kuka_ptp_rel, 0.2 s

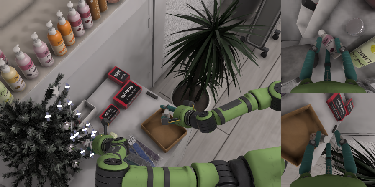R joints 76 -16 -101 86 -152 65 -12, 435 283 765, 58 50 -65, 49 42 76, 43. L joints -24 104 -30 107 14 -46 -79, 376 622 690, 44 58 -68, 49 -79 -36, 40. Torso joints 574. Camera -92 440 1891, 49 -5 -87, -15 -99 -3

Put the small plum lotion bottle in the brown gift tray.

R: PTP_REL {A1 1.15, A2 0.79, A3 0.96, A4 2.77, A5 0.77, A6 1.89, A7 0.29}
L: PTP_REL {A1 2.68, A2 4.13, A3 -4.43, A4 4.42, A5 -1.03, A6 -0.69, A7 4.19}
L: GRIP(28.6)
